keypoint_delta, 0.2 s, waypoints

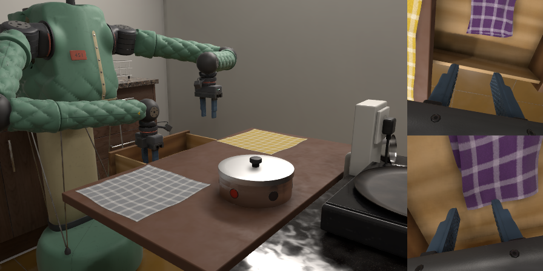R -211 443 1232, 0 100 0, 75 0 -66, 45. L 16 285 1390, 1 100 0, -74 1 67, 45. Base. Camera 1146, 0 26 97, 100 2 0

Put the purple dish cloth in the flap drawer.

R499508500502500500502499500 L426524511500500502497501499 B499500500
